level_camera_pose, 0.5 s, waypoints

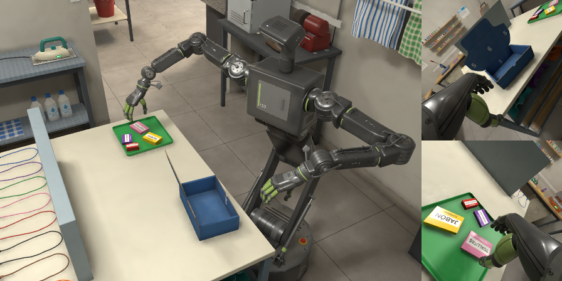R -374 1088 1679, 0 100 1, -70 1 -71, 74, tips 15 3 125, 21 92 126, 4 91 125, -12 92 122, -27 94 108. L 233 1021 1027, -17 99 0, 98 17 5, 66, tips 15 -6 124, 21 -88 126, 4 -87 125, -13 -88 122, -27 -89 109. Base. Camera 1180, 0 60 80, 100 0 0
R407772670500600501430501429074t500500500i500500500m500500500r500500500l500500500 L558755507483599500598517505066t500500500i500500500m500500500r500500500l500500500 B500500500

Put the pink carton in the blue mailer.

R407790670500600501430501429074i501499500 Lt500501500
